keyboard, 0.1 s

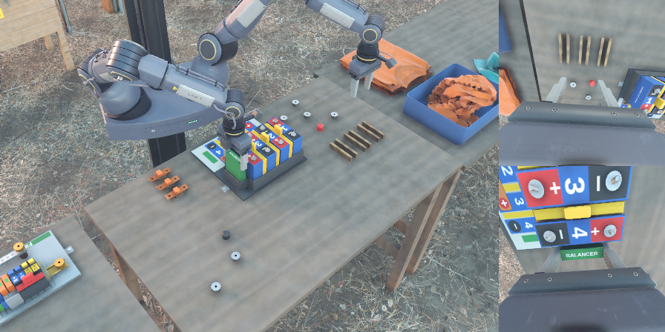R -44 1103 1088, 0 100 0, 65 -1 -76, 74. L 372 996 1314, 0 100 0, -77 0 -64, 59. Base. Camera 1213, 0 72 69, 100 0 0

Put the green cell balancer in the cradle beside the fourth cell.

R> f8 x10
